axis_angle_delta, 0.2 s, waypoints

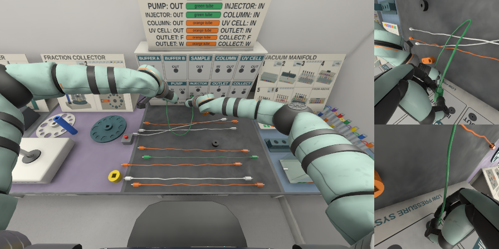R 684 -29 920, 94 -15 -31, 0 90 -44, 0, tips 16 30 88, 16 48 89, 5 37 56. L 570 88 1015, 71 31 -63, 0 90 43, 3, tips 15 -27 91, 15 -49 91, 5 -38 53. Base. Head 0 46. Camera 125 -1 1388, 62 0 -79, 0 -100 0

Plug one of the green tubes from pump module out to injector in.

right position: -0.7 0.2 0.4; rotation: -0.61 -0.28 0.74 0.4; gripper: 1.7; thumb: -0.2 -1.2 0.4; index: -0.2 1.2 0.3; middle: 0.0 0.0 0.2
left position: 0.0 0.1 0.0; rotation: -0.80 -0.60 -0.01 0.2; gripper: 0.1; thumb: 0.1 -0.7 -0.3; index: 0.1 0.6 -0.3; middle: 0.0 0.0 0.1
base: 0.0 -0.1 0.0
